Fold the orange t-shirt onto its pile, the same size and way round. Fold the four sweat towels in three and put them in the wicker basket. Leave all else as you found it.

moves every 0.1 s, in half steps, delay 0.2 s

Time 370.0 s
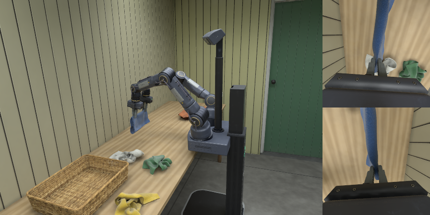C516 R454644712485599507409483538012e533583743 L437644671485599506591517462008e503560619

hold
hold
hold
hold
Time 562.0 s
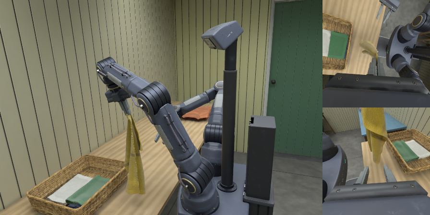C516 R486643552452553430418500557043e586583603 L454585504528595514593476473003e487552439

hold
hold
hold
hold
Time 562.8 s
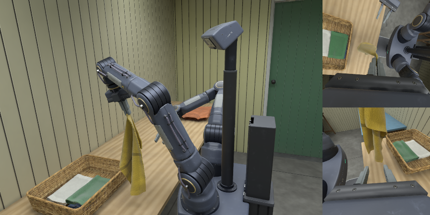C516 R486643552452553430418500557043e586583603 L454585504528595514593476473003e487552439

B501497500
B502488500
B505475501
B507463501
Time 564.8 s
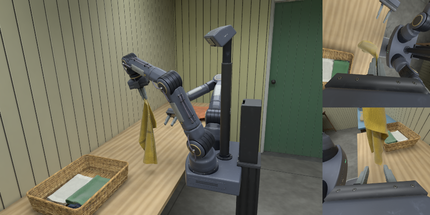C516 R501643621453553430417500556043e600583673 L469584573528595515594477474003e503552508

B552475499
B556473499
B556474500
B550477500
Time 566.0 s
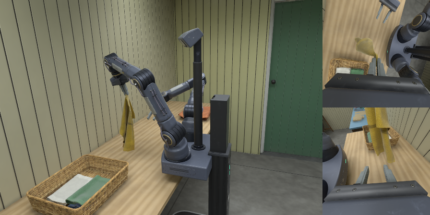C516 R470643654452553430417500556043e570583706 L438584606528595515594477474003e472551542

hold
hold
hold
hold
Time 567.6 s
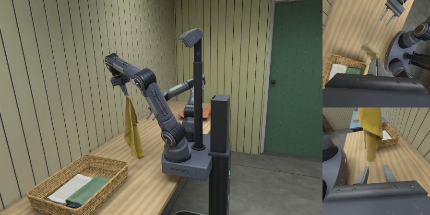C516 R468643655453553429417500555043e568584707 L438585607525595519597476490003e474551540

R496498500 L504498498500466500500
R496498500500496500500 L504498500500468500500
R496498498 L504498500500468500500
R496498496500498500500 L504498498500466500500
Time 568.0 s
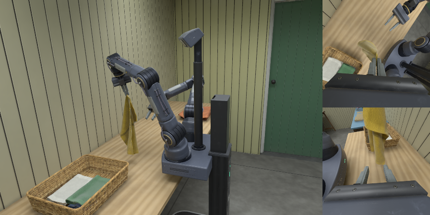C516 R467643656455553428415500553043e566585708 L439585607520595524596476513003e478549537

R496500498500498500500 L504498498500466500500
R496500498502496500500 L504500500500466500500
R496498498 L504500500500468500500
R496498496500496500500 L504500500500468500500
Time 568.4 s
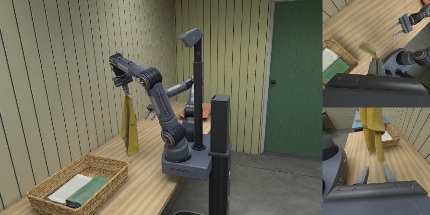C516 R466643656456553427414500552043e564585709 L439585608514595528591476535003e481549534

R496498496 L506500502500468502500
R496498496500496500500 L506500504500466502500
R496498498 L506502502502466500500
R496500498500498500500 L504504502502468500500
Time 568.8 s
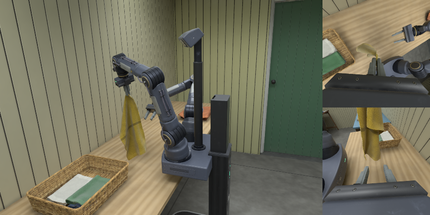C516 R464643656458553426413500549043e562586710 L440585608507595531580477555003e484548531

R496498496500498500500 L504506502500470500500
R496498496500496500500 L504506502500472500500
R496498496 L504506500500472500500
R498498498500498502500 L502512498500474500500
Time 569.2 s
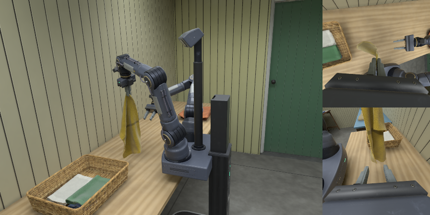C516 R463643656460553425412500548043e560587711 L441586609499595532565476572003e487548529

R498498498 L504520498500478500500
R498498498500498500500 L502530498500482500500
R498498496 L502536498500484500500
R498500496 L502538498500486500500
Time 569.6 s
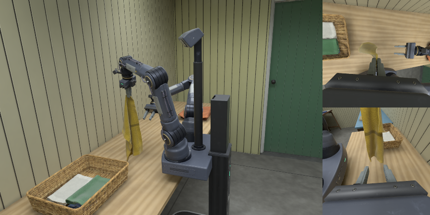C516 R462643655461553425411500546043e559587712 L441589609494595531551476583003e489548528

L502534496500488500500
R500498498500498500500 L502528496500490500500
R500498498 L502520498502492500500
L502510498
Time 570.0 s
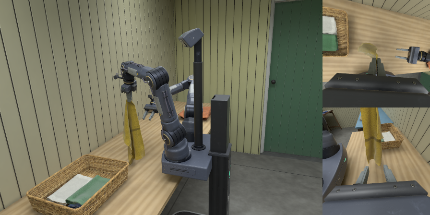C516 R462643655461553424411500545043e558588712 L441597610491595530542477588003e490548527

hold
hold
hold
hold
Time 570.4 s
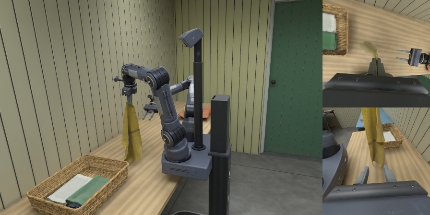C516 R461643655462553424411500545043e557588712 L441600609490595530539476589003e490548526

L502500498
R502498496
hold
hold
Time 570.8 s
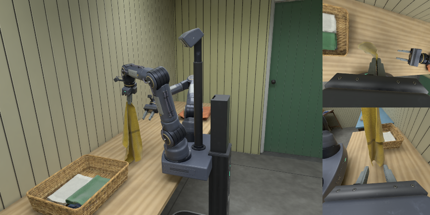C516 R461643655462553424411500545043e557588712 L441600609490595530539476589003e490548526

hold
hold
hold
hold
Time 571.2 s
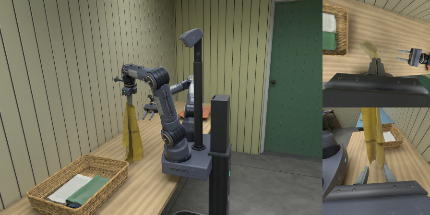C516 R461643655462553424411500545043e557588712 L441600609490595530539476589003e490548526

hold
hold
hold
hold
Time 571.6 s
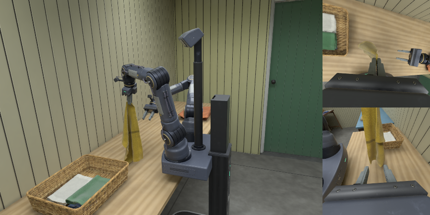C516 R461643655462553424411500545043e557588712 L441600609490595530539476589003e490548526

hold
hold
hold
hold
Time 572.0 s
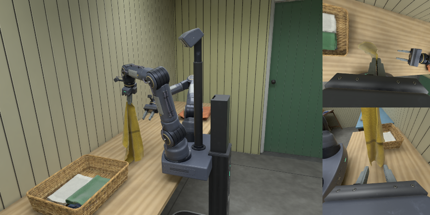C516 R461643655462553424411500545043e557588712 L441600609490595530539476589003e490548526

hold
hold
hold
hold
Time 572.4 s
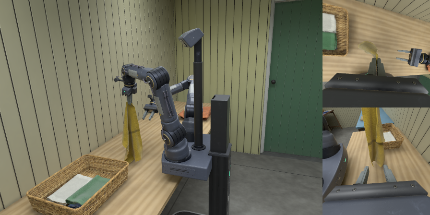C516 R461643655462553424411500545043e557588712 L441600609490595530539476589003e490548526

hold
hold
hold
hold
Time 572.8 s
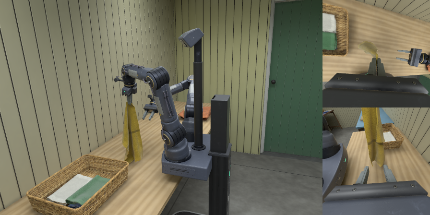C516 R461643655462553424411500545043e557588712 L441600609490595530539476589003e490548526

hold
hold
hold
hold
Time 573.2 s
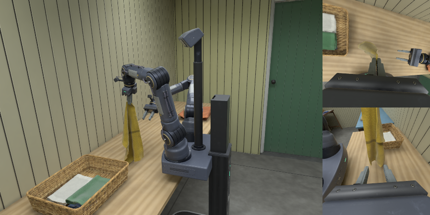C516 R461643655462553424411500545043e557588712 L441600609490595530539476589003e490548526

hold
hold
hold
hold
hold
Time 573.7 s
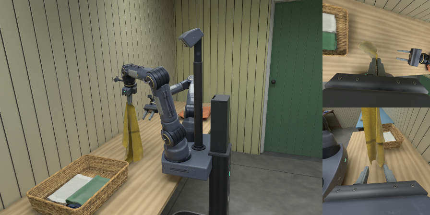C516 R461643655462553424411500545043e557588712 L441600609490595530539476589003e490548526

hold
hold
hold
hold
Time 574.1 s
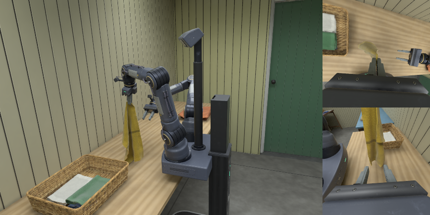C516 R461643655462553424411500545043e557588712 L441600609490595530539476589003e490548526

hold
hold
hold
hold
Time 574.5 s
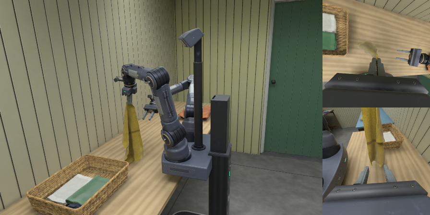C516 R461643655462553424411500545043e557588712 L441600609490595530539476589003e490548526

hold
hold
R500498496 L502496498500498500500
R500498494502502500500 L502496498500494500500
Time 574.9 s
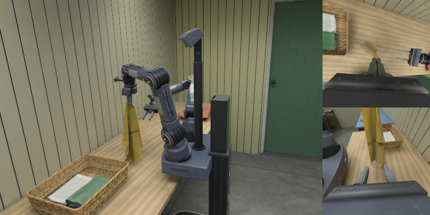C516 R461643655462553424411500545043e557588712 L441600609490595530539476589003e490548526

R497498492 L502494498500492502500
R495496492500502500497 L502494498500490502500
R495496490500504500497 L502492498500488500500
R495496488 L502492498500484500500
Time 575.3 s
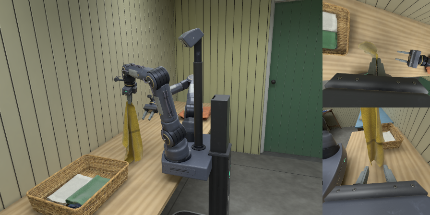C516 R461643654461553425411500545043e557587712 L441599610488595530535476590003e490548526

R493496486500504502500 L502490498500482500500
R491494487500506502500 L502490498500480500500
R491494485500506500500 L502492498500478500500
R491494483500506500500 L502492498500478500500
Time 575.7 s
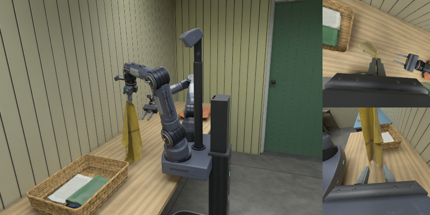C516 R459643652459553426412500548040e556586712 L441597610485595528525476594003e490548526

R489494481500506500500 L500492496500476500500
R489494481500506500497 L502494498500476500500
R489494483500506500497 L502496498500476500500
R491494483500506500497 L502498498500476500500
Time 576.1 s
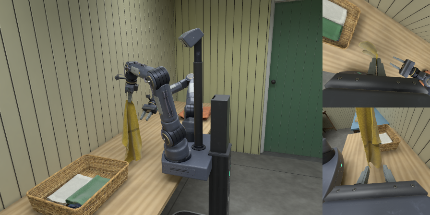C516 R457641649456553428414500552040e554585711 L441596609481595525509476597003e490548527

R491494483500506500500 L502498498500476502500
R491494481500506500500 L502498498500476502500
R491492483500506500500 L502500498500476500500
R491492483500506500500 L502500498500476500500
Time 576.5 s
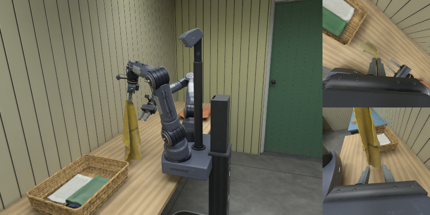C516 R454641646453553429417500555037e552583710 L441596610476595521492476597003e490547527

R491494483502506502500 L502502498500476500500
R491494483 L502504498500478500500
R491494483500504500500 L502506498500478500500
R491494483500506500500 L500506498500478500500
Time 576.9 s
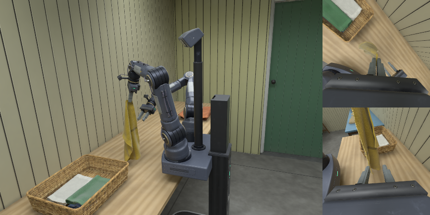C516 R452640642450553432419499559037e550580708 L441596610473595517476477594003e490547529

R493494484500506500500 L502506498500480500500
R495494486500504500500 L502506498500482500500
R495494488500504500500 L502506498500484500500
R495496488 L502506498500484500500
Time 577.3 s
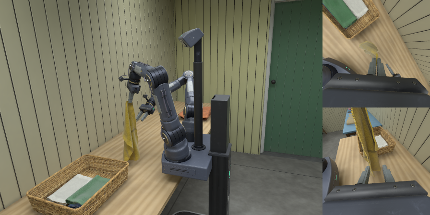C516 R450638639448553434421500562037e548578707 L441598610471595512462477590003e489547530

R495496488500504500500 L502506496500486500500
R495496488 L502506496500488500500
R497496490500502500500 L502506498500490502500
R497496492 L502506498500490502500
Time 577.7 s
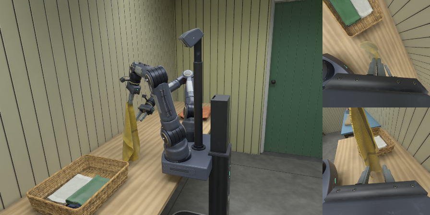C516 R448638637446553435423500564037e546577706 L441600609470595509453477585003e489547532

R498496494500502500500 L502504498500490500500
R499496492 L504504498502492500500
R500498494500502502500 L504502498502494500500
R500498494 L502500498500496500500
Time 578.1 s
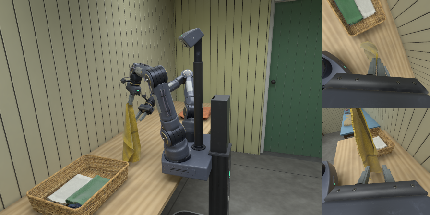C516 R448637636445553435424500565037e545576705 L441601609469595507447477581003e489547533

hold
hold
hold
hold
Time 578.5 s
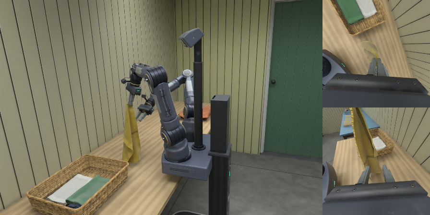C516 R447637635444553436424499565037e544576705 L441601610469595506445477580003e488547533

hold
hold
hold
hold
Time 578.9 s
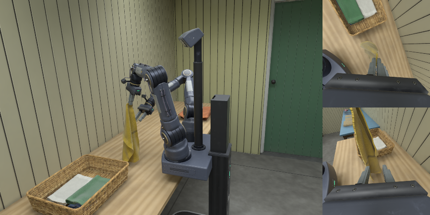C516 R447637635444553436424499565037e544576705 L441601609469595506445477580003e488547533

hold
hold
hold
hold
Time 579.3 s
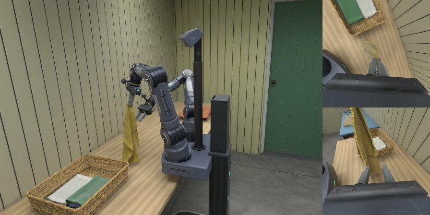C516 R447637635444553436424499565037e544576705 L441601609469595506445477580003e488547533

hold
hold
hold
hold
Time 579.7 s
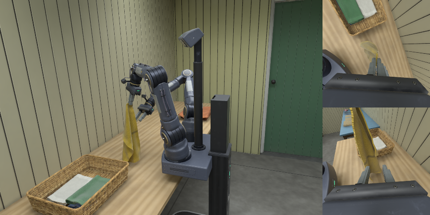C516 R447637635444553436424499565037e544576705 L441601609469595506445477580003e488547533

hold
hold
hold
hold
hold
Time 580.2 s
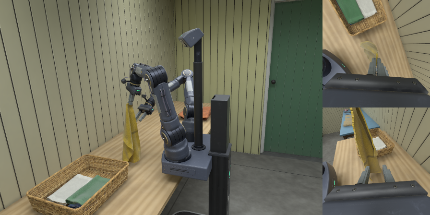C516 R447637635444553436424499565037e544576705 L441601609469595506445477580003e488547533

hold
hold
hold
hold
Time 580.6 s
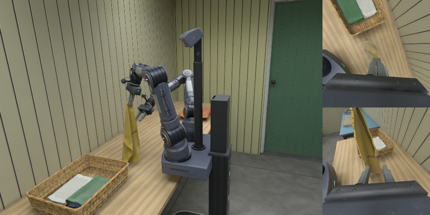C516 R447637635444553436424499565037e544576705 L441601609469595506445477580003e488547533

hold
R499500492500504500500
R495500486498508502500
R490502479496512504500
R488504475494514504500 L502500498
R486504471494516504500
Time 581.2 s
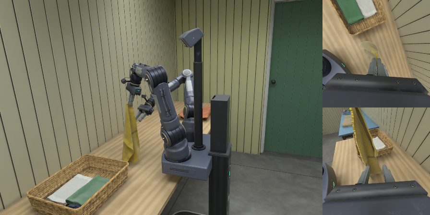C516 R447637634443552437426499567037e544575705 L441601609469595506445477580003e488547533

R486504471494516504500
R484506471494516506500
R482506471494516506500
R476508472495514508500
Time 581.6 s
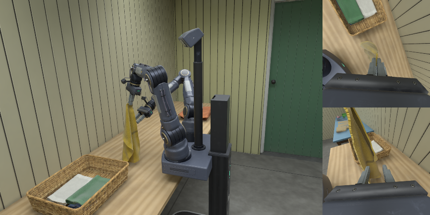C516 R443638629434548442433500575037e538575704 L441601609469595506445477580003e488547533

R472508476495514508500
R476510480494512506500
R485506485496508504500
R491502493
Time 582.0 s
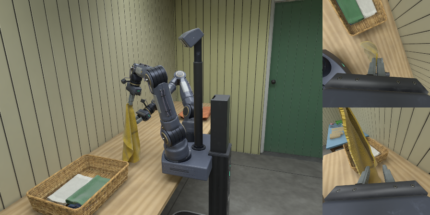C516 R438640623426542447442500581037e528578705 L441601609469595506445477580003e488547533

hold
hold
hold
hold
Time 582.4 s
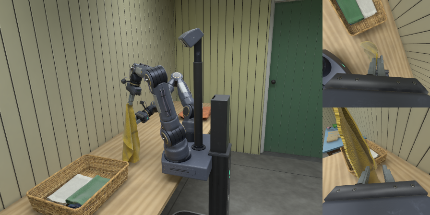C516 R436641622423539449445500583037e523580705 L441601609469595507445477580003e488547533

hold
R498500498
R494500496
R490502495
R488504495
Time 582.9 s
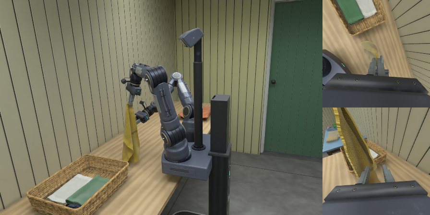C516 R435641622423539449445500583037e523580705 L441601609469595507445477580003e488547533

R485504493
R485504493
R485504493
R485506493
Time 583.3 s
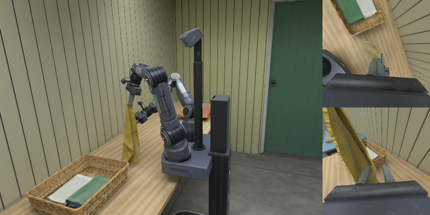C516 R432642621423539449445500583037e520581704 L441601609469595506445477580003e488547533

R485506493
R487504493
R486504495
R488504495
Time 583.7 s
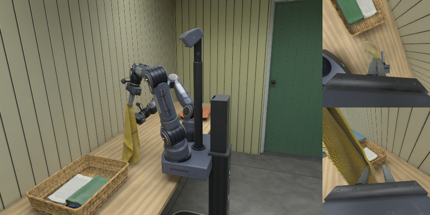C516 R429644620424539449445500583037e516582704 L441601609469595507445477580003e488547533

R490504495
R494502496
hold
hold
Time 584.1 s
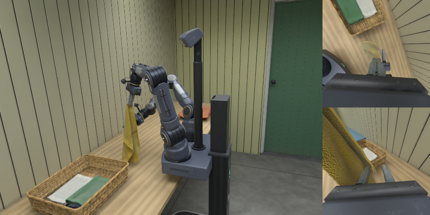C516 R426645619424539449445500583037e513584703 L441601609469595507445477580003e488547533

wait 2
R500498496500502500487
R498500494500502500475
R497502492
R497502492500500502463
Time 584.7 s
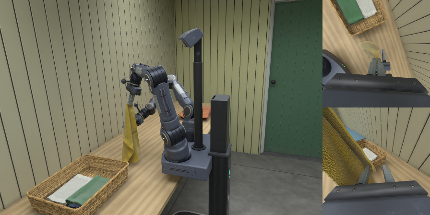C516 R426645619423539449445500584037e512584702 L441601609469595507445477580003e488547533

R499500492
R499500492
hold
R502500496
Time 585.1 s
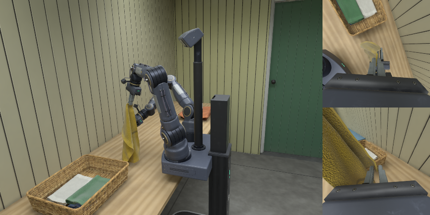C516 R425645617423539450445500584006e510584702 L441601609469595507445477580003e488547533

R502500498
hold
hold
hold
